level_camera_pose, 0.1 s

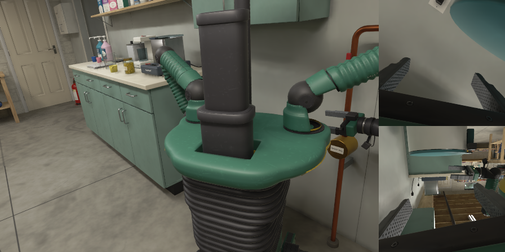R 515 456 1080, -65 6 76, -74 20 -65, 110. L 170 458 1400, 80 7 60, -58 34 74, 110. Base. Camera 1260, -4 36 93, 99 11 0
R629614520435506576426520435110 L543614600580507560442534574110 B500500500

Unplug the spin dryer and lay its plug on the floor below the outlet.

R628614520435507576426520435110 L542615600580507560442534574110 B492532486
